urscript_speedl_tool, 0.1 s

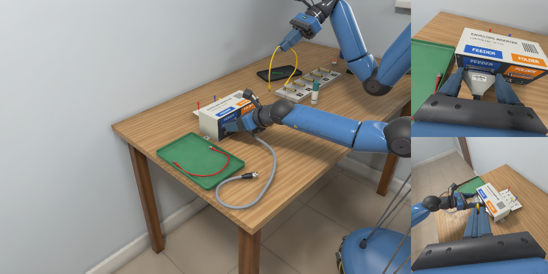R 243 384 1099, -75 59 -30, -37 0 93, 4. L 71 611 988, -56 53 64, 75 -1 66, 68. Base. Camera 681, -3 56 83, 100 6 0

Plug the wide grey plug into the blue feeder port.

speedl(in_tool([0.000, 0.000, 0.000, 0.00, 0.00, 0.00]), a=5) # right
rq_move(255) # right
speedl(in_tool([0.007, -0.004, 0.014, 0.00, 0.00, 0.00]), a=5) # left
rq_move(97) # left
set_base([0.000, 0.000, 0.00])
